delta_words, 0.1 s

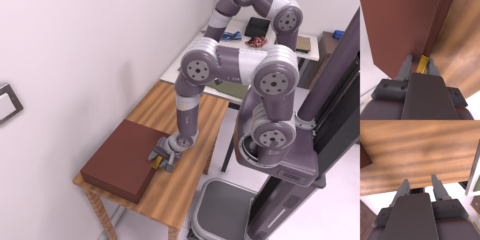R 118 659 822, -1 100 0, 37 0 93, 59. L -55 730 508, -48 87 15, 83 50 -25, 41. Base. Camera 813, 4 70 71, 100 -5 0

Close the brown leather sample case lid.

R right 0 L left 2 down 4 away 1 tipaway 0 close 1 B500500500
